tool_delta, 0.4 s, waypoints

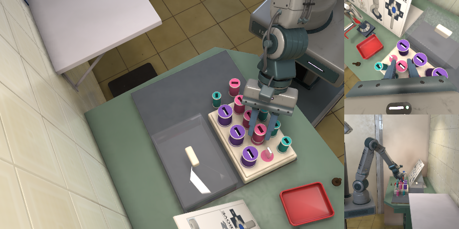R 111 750 280, -19 81 -55, -94 1 34, 29. Camera 874, -12 91 41, 99 13 0

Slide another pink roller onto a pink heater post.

R490500513500500500471
